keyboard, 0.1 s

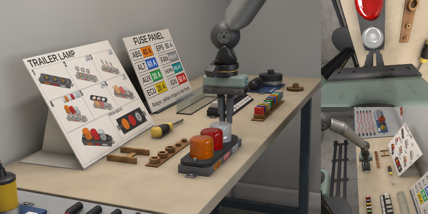R 161 353 1328, 0 100 0, -90 0 43, 8. Camera 425, -1 23 97, 100 4 0

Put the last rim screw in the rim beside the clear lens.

> f3 x8
